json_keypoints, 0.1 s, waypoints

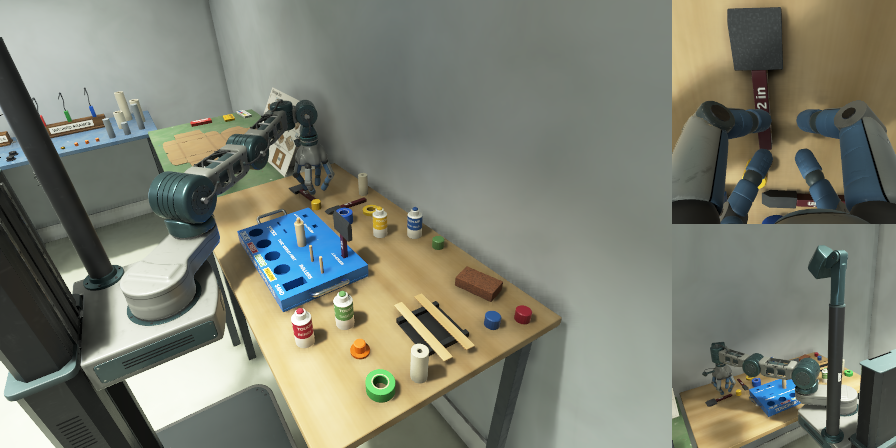R 609 403 46, 0 0 -100, 76 -65 0, 42, tips 0 -31 158, 31 0 157, 0 31 157, -31 0 157. Base. Camera 132 -776 676, 35 77 -53, 88 -46 -8
{"arm": {"points": [608.5, 402.6, 165.5, 585.1, 423.1, 45.5, 632.5, 382.3, 45.6], "thumb": [0.0, -31.0, 157.6], "index": [30.9, 0.0, 157.2], "middle": [0.0, 30.5, 157.0], "ring": [-31.1, 0.0, 157.3]}, "base": [0.0, 0.0, 0.000]}

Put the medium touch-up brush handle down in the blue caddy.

{"arm": {"points": [589.2, 422.9, 166.2, 564.6, 442.9, 46.4, 612.4, 403.1, 46.0], "thumb": [0.0, -31.6, 157.0], "index": [31.3, 0.0, 157.3], "middle": [0.0, 30.9, 157.2], "ring": [-31.4, 0.0, 157.4]}}
